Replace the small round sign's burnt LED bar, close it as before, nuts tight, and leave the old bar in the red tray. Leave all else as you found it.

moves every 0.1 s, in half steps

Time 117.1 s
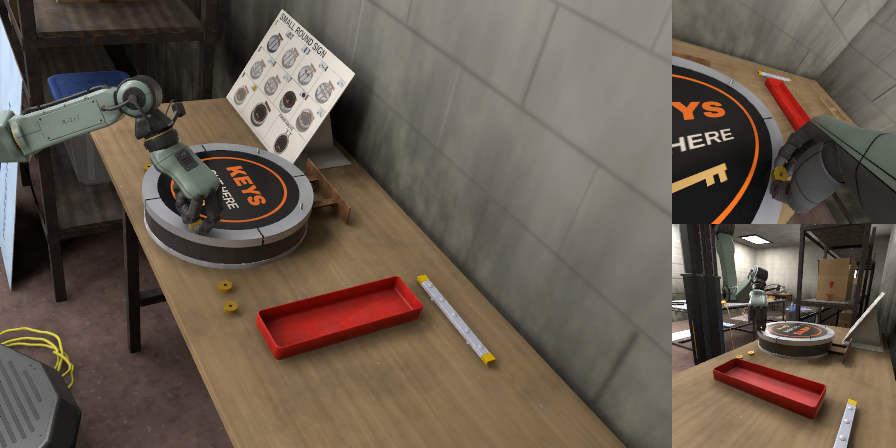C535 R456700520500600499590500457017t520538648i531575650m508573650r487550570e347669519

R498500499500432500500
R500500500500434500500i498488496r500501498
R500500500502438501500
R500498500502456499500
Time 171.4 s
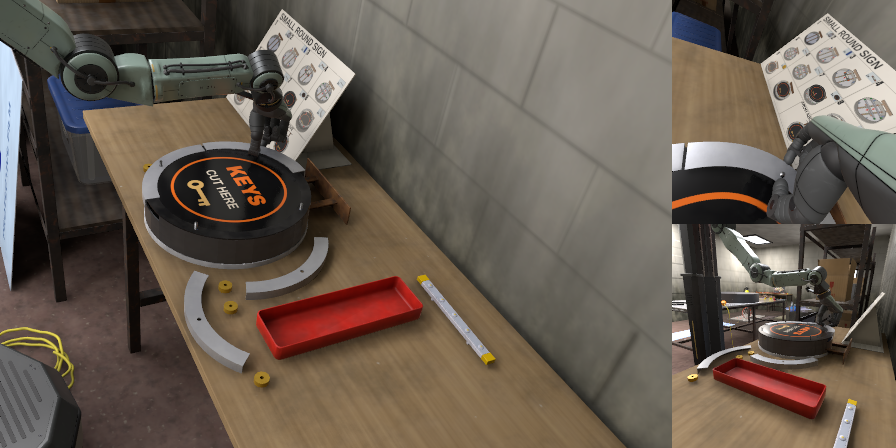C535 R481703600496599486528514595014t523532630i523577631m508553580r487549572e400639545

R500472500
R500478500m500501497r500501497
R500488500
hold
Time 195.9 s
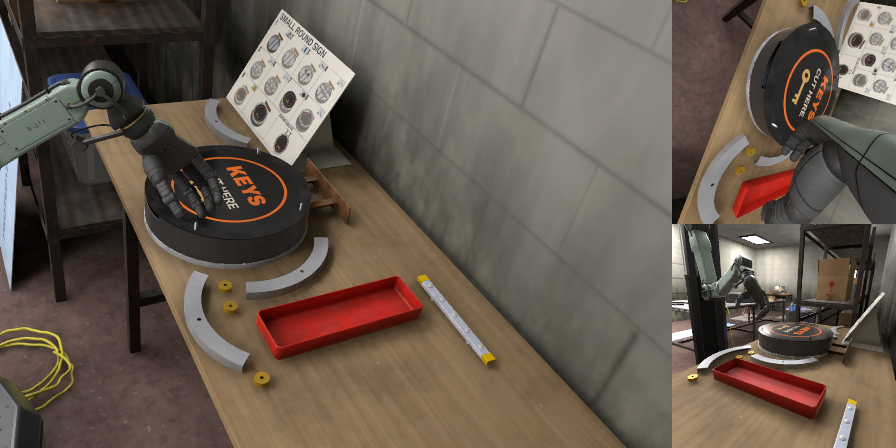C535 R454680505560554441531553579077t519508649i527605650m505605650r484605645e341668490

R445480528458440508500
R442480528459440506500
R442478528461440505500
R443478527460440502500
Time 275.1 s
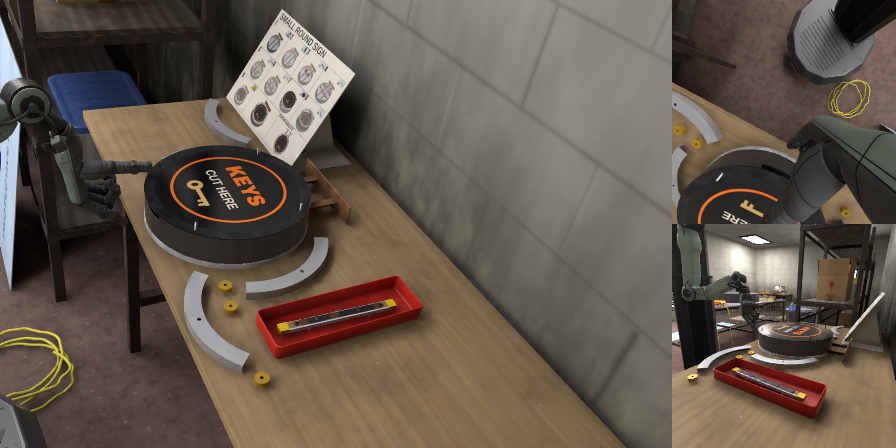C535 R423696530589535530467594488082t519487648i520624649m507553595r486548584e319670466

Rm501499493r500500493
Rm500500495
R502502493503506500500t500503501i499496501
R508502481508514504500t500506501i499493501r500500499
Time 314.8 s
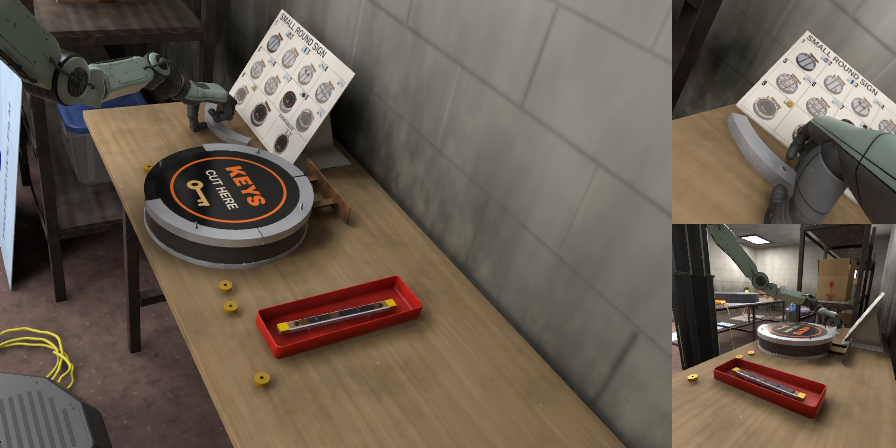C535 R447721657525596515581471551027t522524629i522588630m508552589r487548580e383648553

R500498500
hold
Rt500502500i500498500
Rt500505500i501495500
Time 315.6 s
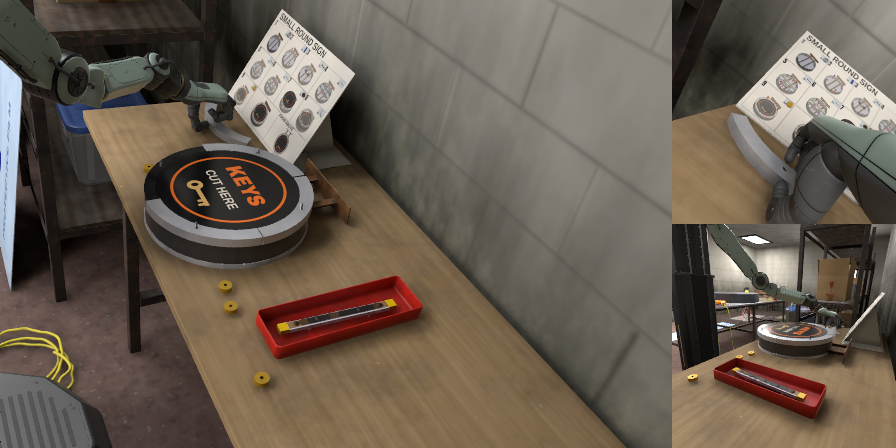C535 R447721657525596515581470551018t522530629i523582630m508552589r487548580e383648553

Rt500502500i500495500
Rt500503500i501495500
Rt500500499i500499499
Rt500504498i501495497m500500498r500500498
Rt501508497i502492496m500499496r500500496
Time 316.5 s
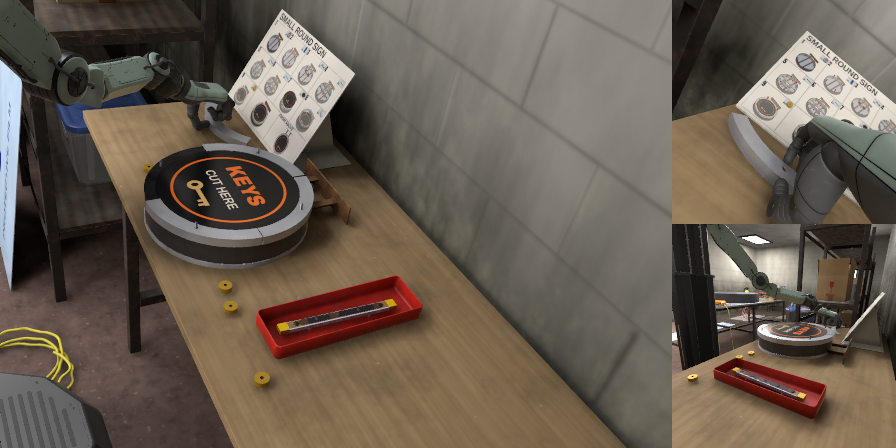C535 R447721657525596515581471551014t523532629i524578631m508552584r487548574e382649552

R501460498m500500496r500501497
R499450497
R499452497498502499500m500500497r500501497
R500466500
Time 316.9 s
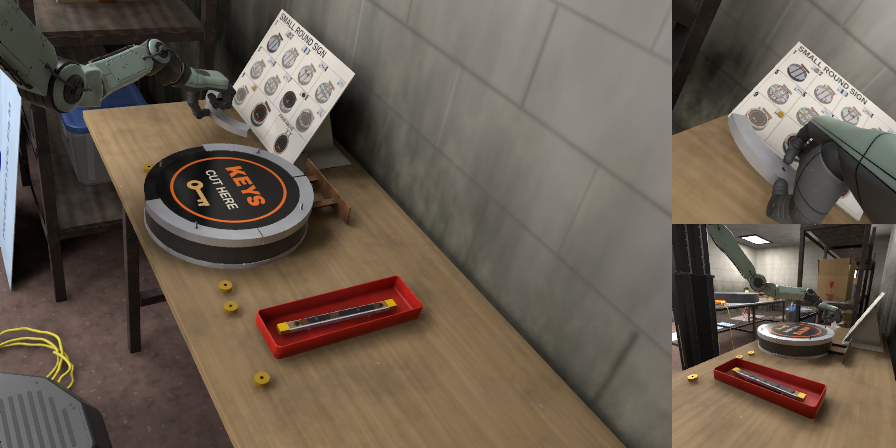C535 R448711656526595515581470550014t523532629i524578631m508552579r487549570e381651549

R500484500m500501498r500501497
R500494500
hold
Rm500502498r500501499
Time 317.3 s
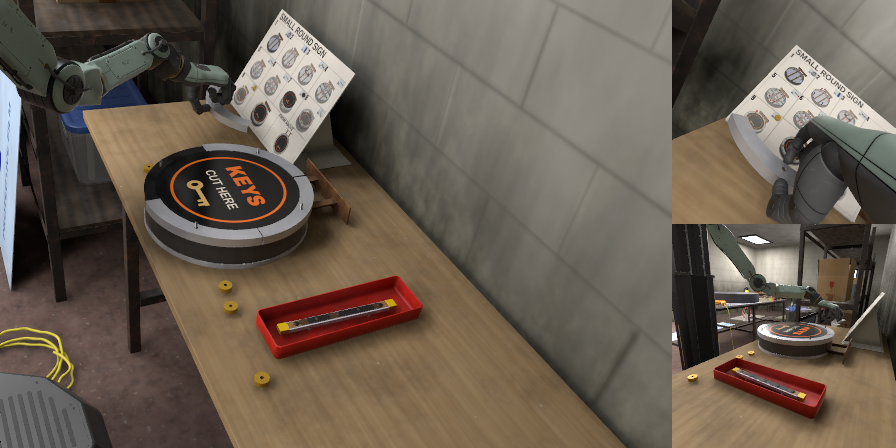C535 R447709657526596514581470550014t523532629i524578631m508553577r486550568e381651549

R500496500
R500484500
R499464494
R496442478502506501500
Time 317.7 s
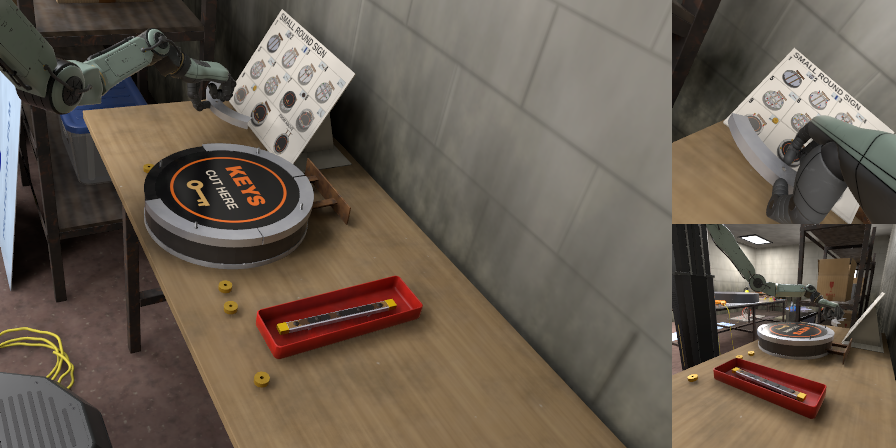C535 R447705656526596514581470550015t523532629i524578631m508554575r486551567e381652548

R492428458502512501500
R483442433499518502500
R478466411499524502500
R476488399499526502500
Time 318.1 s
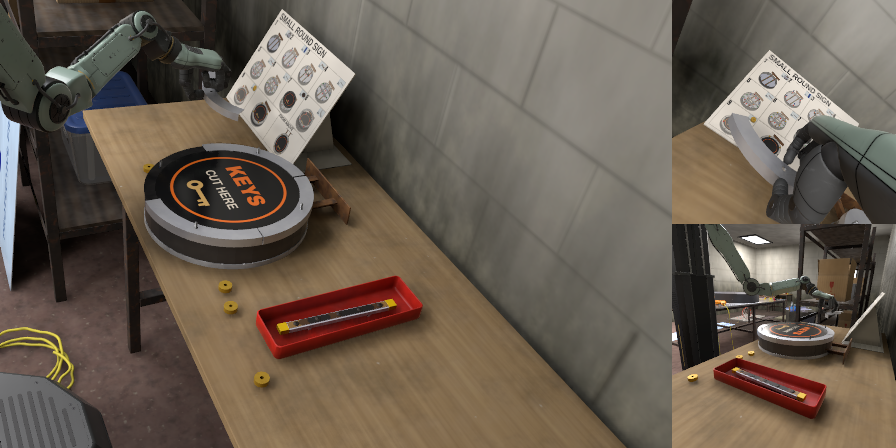C535 R444693642527596512587471539015t523532629i524578631m508554575r486551567e376658539

R476498397499528502500
R477500395499528502500
R478500393499528502500
R477502395499530502500
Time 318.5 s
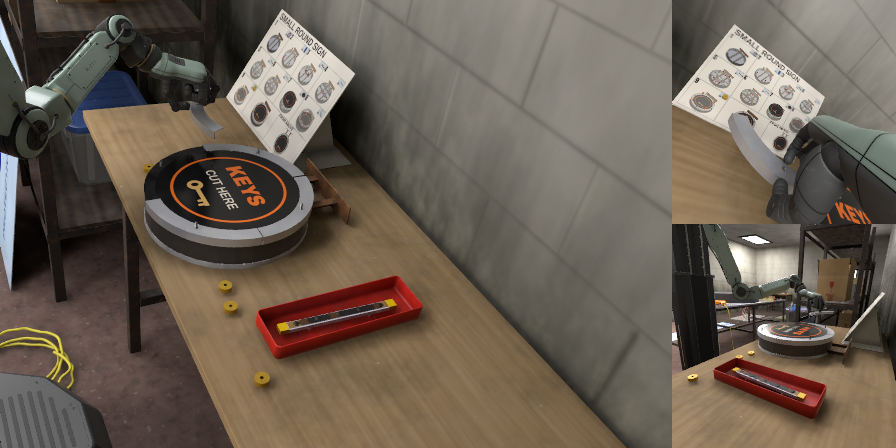C535 R439693619527596507594472520015t523532629i524578631m508554575r486551567e370665524

R477502395499530502500
R477500395499528502500
R477502395499528502500
R477502395499530502500
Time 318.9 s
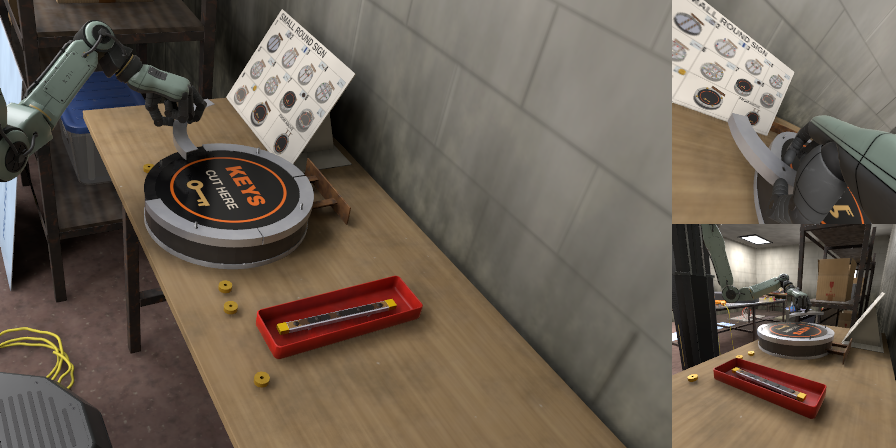C535 R434693596527596502596473500015t523532629i524578631m508554575r486551567e366669511

R477502395499530502500
R477508398497528501500
R479518406497526501500
R486532438499518502500
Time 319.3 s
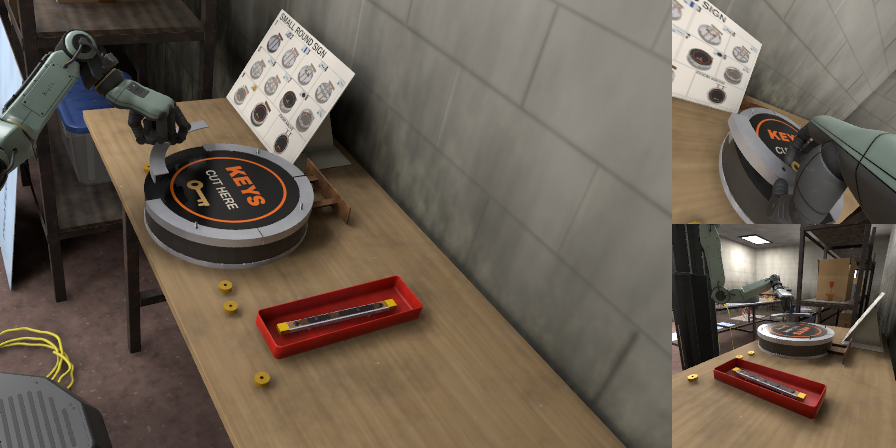C535 R429694576526596498595474482015t523532629i524578631m508554575r486551567e362671497

R495542475
R499530494497502501500
R499510502
hold
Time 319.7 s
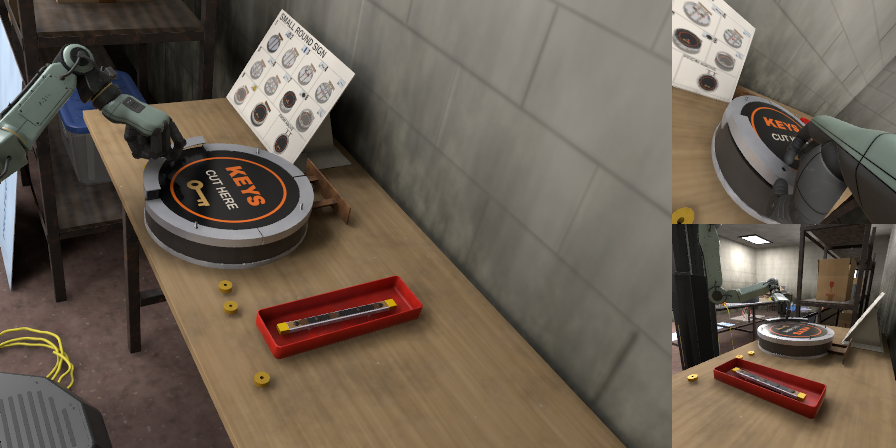C535 R428700570525597496594474477015t523532629i524578631m508554575r486551567e361671495

R500500500
hold
hold
R502500501
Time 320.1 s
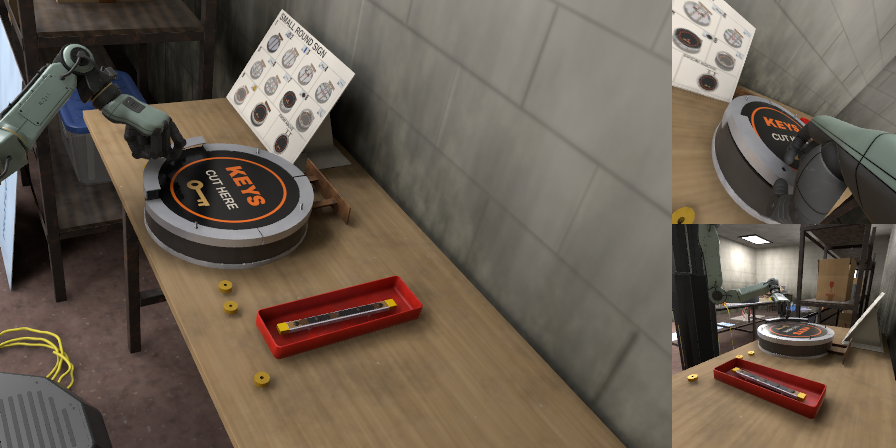C535 R428700570525597496594474477015t523532629i524578631m508554575r486551567e361671495

hold
hold
R497504501
R494508501
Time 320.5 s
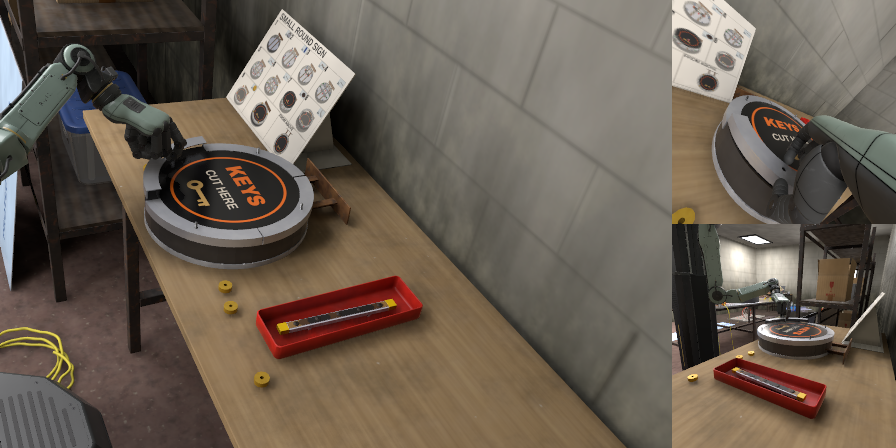C535 R428701571525597496594474477015t523532629i524578631m508554575r486551567e361671495

R496512499
R498514499
R500518500
R500518500
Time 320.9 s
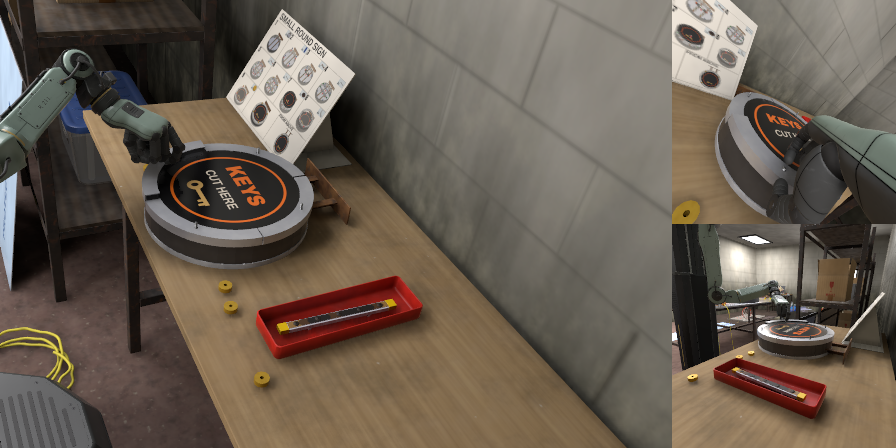C535 R428704571525597496594474477015t523532629i524578631m508554575r486551567e361671494

R500510500
R500502500
hold
hold
Rt500505498i501494498
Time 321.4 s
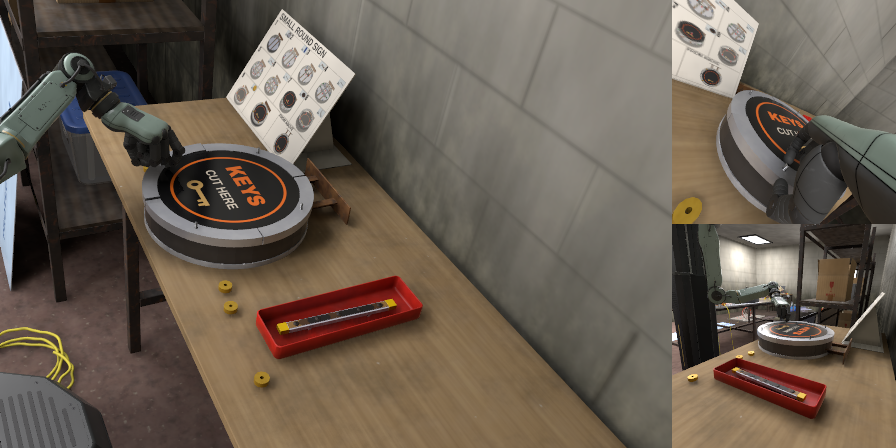C535 R428706571525597496594474477015t523532629i524578631m508554575r486551567e361671494

Rt501500500i500499500
Rt500499500i500501500
hold
Rt500498500i500502500m500500501r500500501
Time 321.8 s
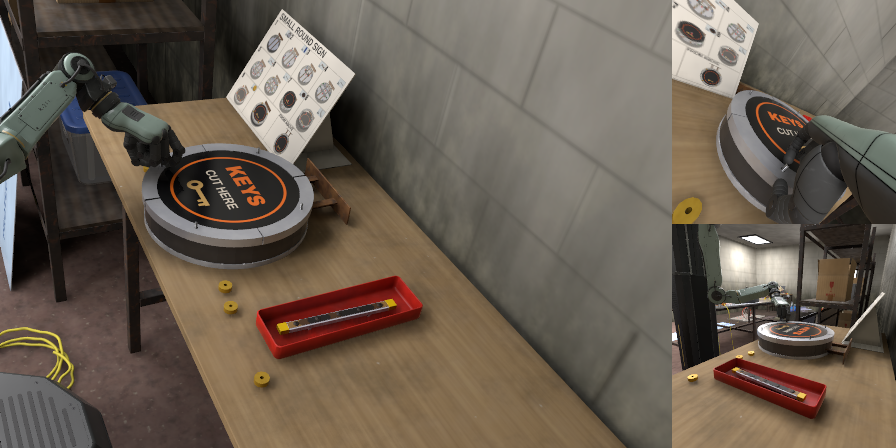C535 R428705571525597496594474477016t523531629i524579631m508554575r486551567e361671494

Rt499496500i499506500m500499506r500498506
Rt499493500i499509499m500499507r500497508
Rt499495499i499507499m500500507r500497508
Rm500500507r500499506
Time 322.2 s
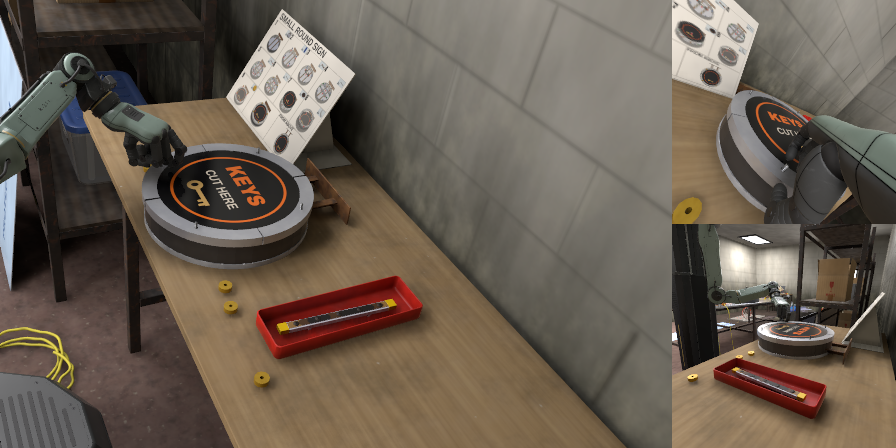C535 R428705571525597496594474477025t523526629i523586630m508553582r487549574e361671494

Ri499501500m500499506r500500504
Rm500499504
hold
R500494500m500500501r500500501
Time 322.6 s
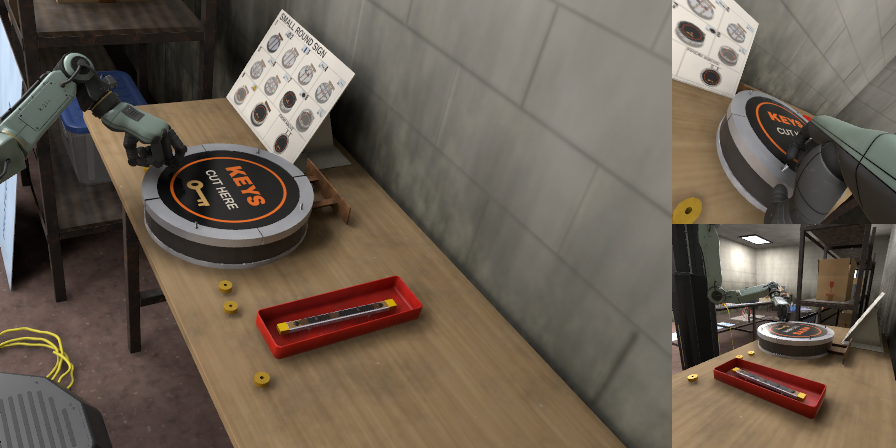C535 R428705571525597496594474477026t522525628i522588630m508552589r487548579e361671494

R500482500
R500464500
R500444500
R500440500
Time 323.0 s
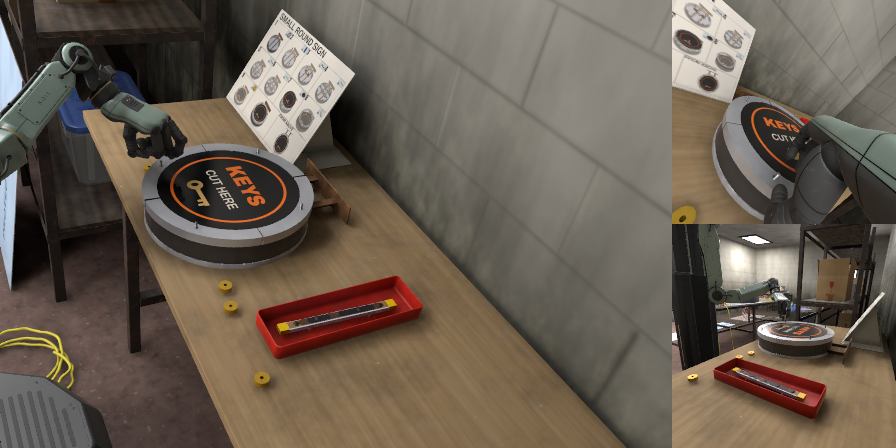C535 R427698571525597496594474477026t522525628i522588630m508552589r487548580e361671495

R500452500
R501472498
R500488500
hold
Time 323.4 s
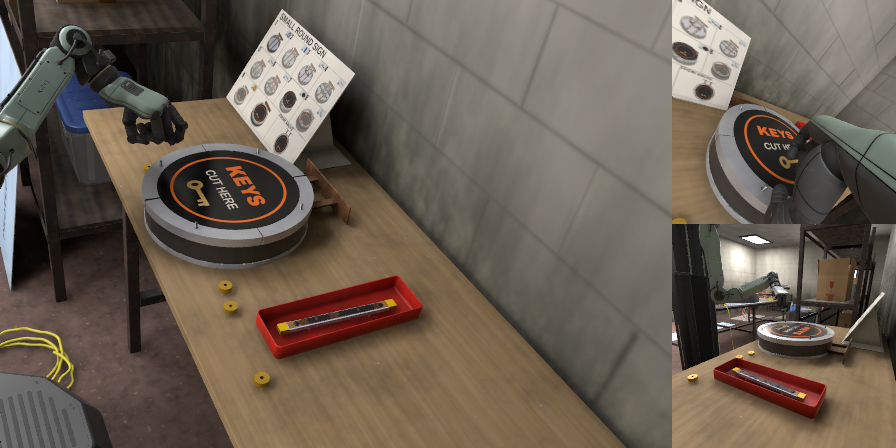C535 R427691571525597496594474477026t522525628i522588630m508552589r486548580e362671497

hold
hold
Rt500499501i500501502m500500501
Rt500494510i500509512m499501514
Rt501481519i502523519m498511538
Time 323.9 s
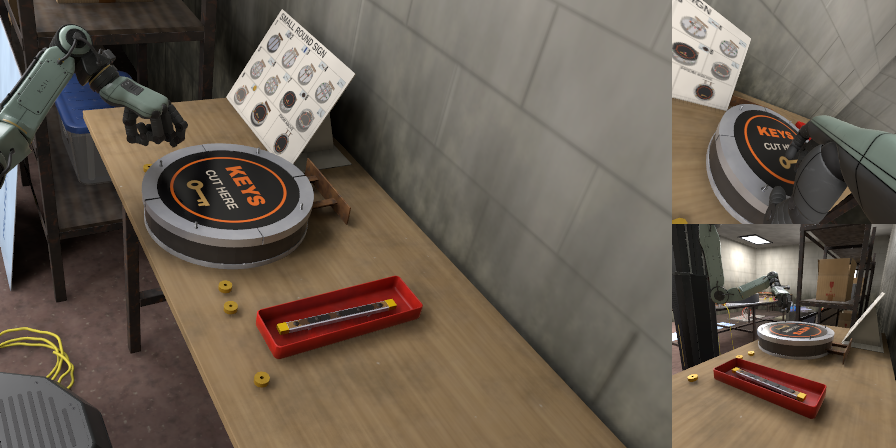C535 R427691571525597496594474477034t522520636i522595640m508552600r486548580e362671497

Rt500470517i506530515m499545554
Rt499471507i507520506m501562542
Rt497484500i506507500m502555518
Rt497493499i504505499m501532502
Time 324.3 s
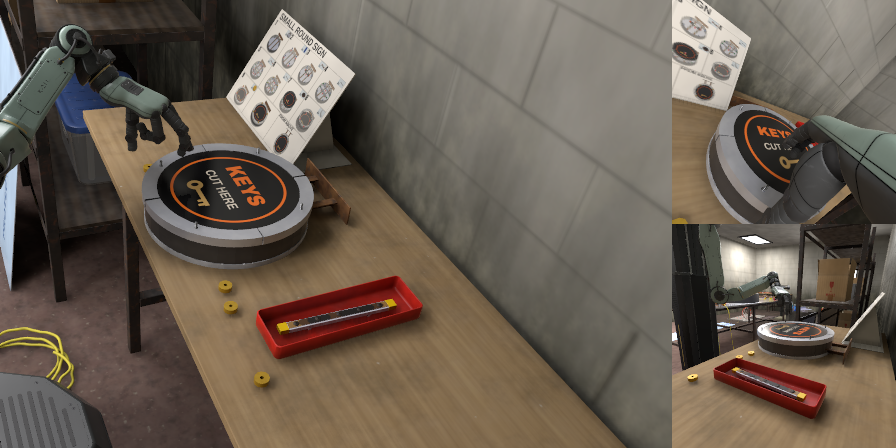C535 R427691571525597496594474477111t521489648i529621650m508618651r486548580e362671497

hold
hold
R499502504499490502500t500507501i500495501m500495500
R497504508498478503500t500510501i500490501m500491500
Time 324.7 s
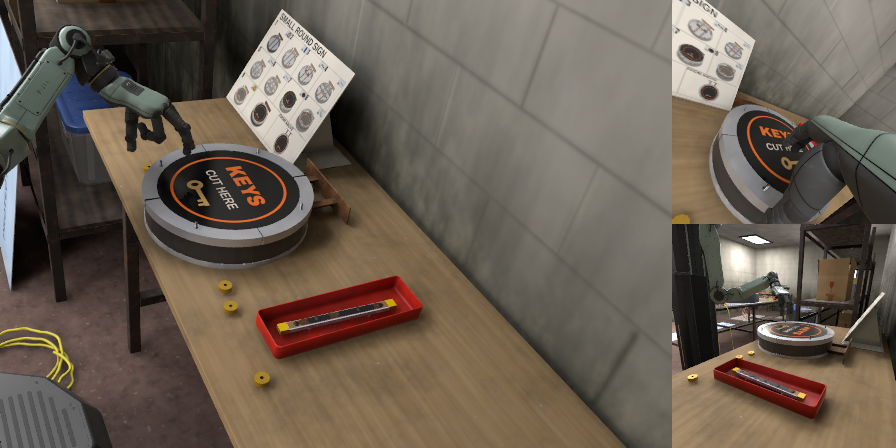C535 R427691572525597496595475482111t519492648i531621650m508622650r486548580e361671497

R494508513495460504500t500512501i500489500m500489500
R489510519494442506500t500511500i500490500m500490500
R488512525494432506500t500510500i500491500m500490500
R489512527493430507500t500510500i500490500m500489500
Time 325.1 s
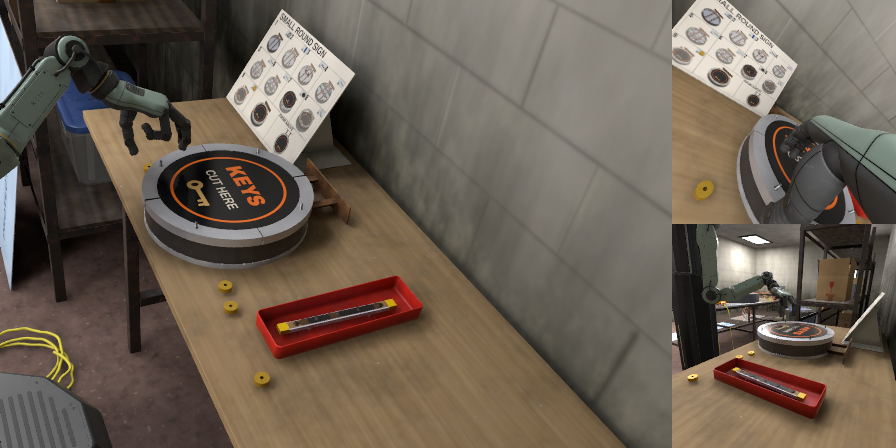C535 R425694576521598501594480526082t519506649i531607650m508608650r486548580e359671488

R489512527493432507500t500511500i500490500m500489500
R490512525496436507500t500511500i500489500m500489500
R489510524496438507500t500510500i500489500m500490500
R490510522496438507500t500509500i500489500m500490500
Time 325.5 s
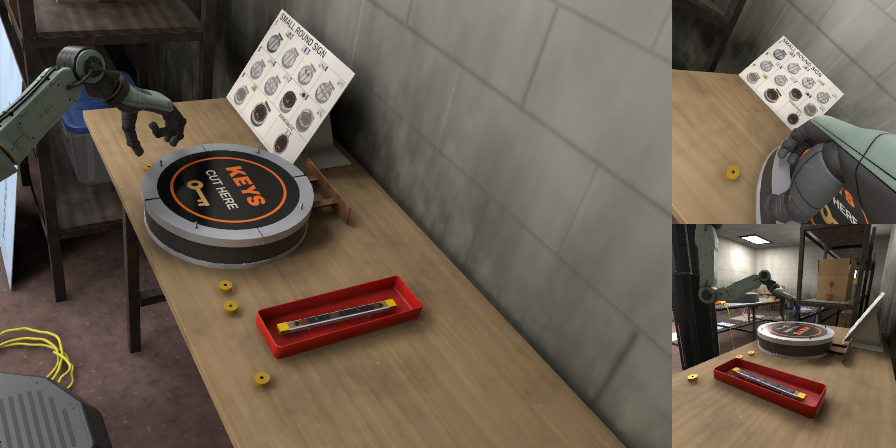C535 R422696582514599504572487568055t519519649i531593650m508594650r486548580e356670484

R492510523496438507500t500509500i500490500m501489500
R492512523494440508500t500509500i500494500m501490500
R492512526494440508500t500503500i500495500m500495500
R491516528494436506500t500503500m500497500
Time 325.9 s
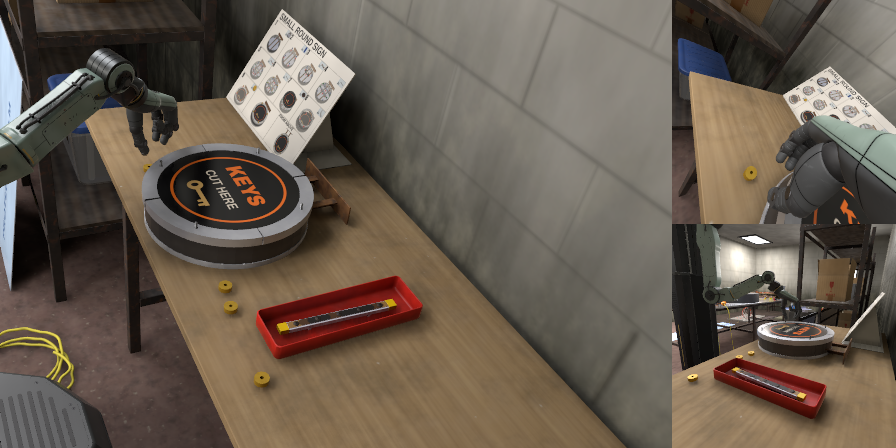C535 R420699587507600504534494594037t519527649i531584650m508584650r486548580e358671490

R491520528493434507500t500502499i500497499
R491532528493432510500t500501500i500499500
R491544528494434508500t500501500i500499500m500499500
R494550520496452507500t501507499i499496500m500496499r500501498
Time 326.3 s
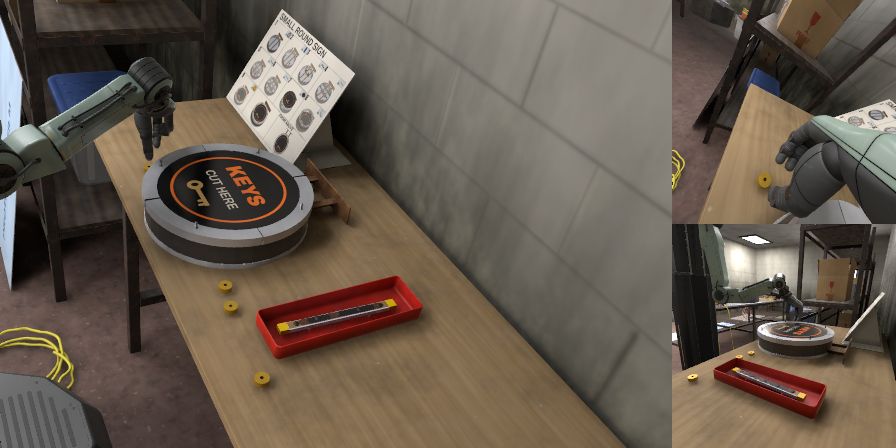C535 R418707593501600501486499599033t520529649i531582650m508582650r486548580e368670501

R495548511498474503500t500501500i500501500m499500500r500501500
R496530502499490502500i500501500m500501500r500500501
R498510499
hold
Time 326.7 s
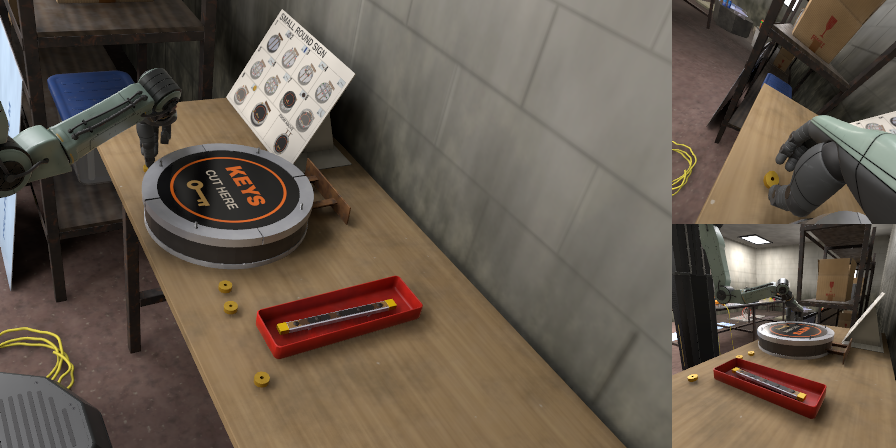C535 R417712594500600500478500598032t520530649i531582650m508582650r487548580e371670504

hold
R501512503
R499526502
R499532502
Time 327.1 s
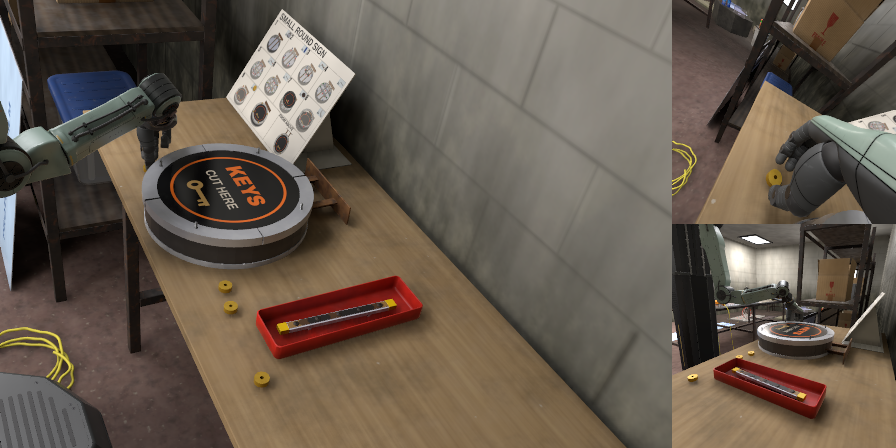C535 R417715594500600500479500598032t520530649i531582650m508582650r487548580e370670503

R499532502
R500520500
hold
R500500500
hold
Rt500502500i500498500m500498500
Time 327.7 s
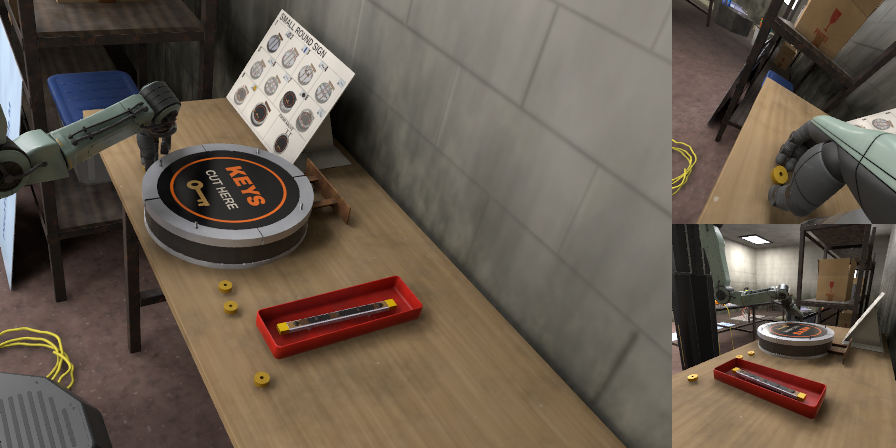C535 R417720594500600500479500598032t520530649i531582650m508582650r487548580e370670503

Rt500505500i500495500m500495500
Ri500495500
Rt500505500i500495500m500495500
Rt500504500i500495500m500495500
